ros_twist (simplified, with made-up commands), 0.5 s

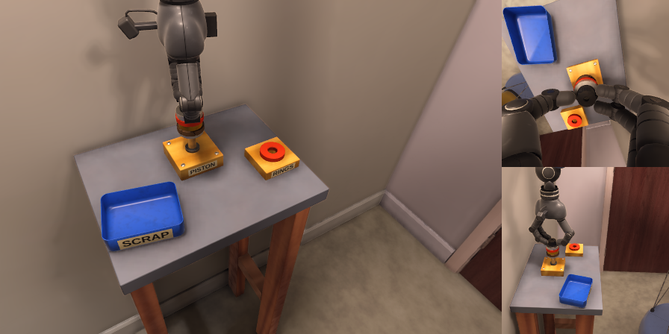R 835 -18 128, -1 -1 -100, 83 -56 0, 30, tips 0 -27 159, 15 25 161, -15 25 161. Camera 428 281 476, 47 -54 -70, -72 -69 5

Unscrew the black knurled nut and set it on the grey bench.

twist: {linear: {x: 0.003, y: 0.002, z: -0.001}, angular: {x: -0.02, y: -0.01, z: -1.97}}
gripper: {position: 0.030}
thumb: {thumb_x: 0.000, thumb_y: 0.000, thumb_z: 0.000}
index: {index_x: 0.000, index_y: 0.000, index_z: 0.000}
middle: {middle_x: 0.000, middle_y: 0.000, middle_z: 0.000}
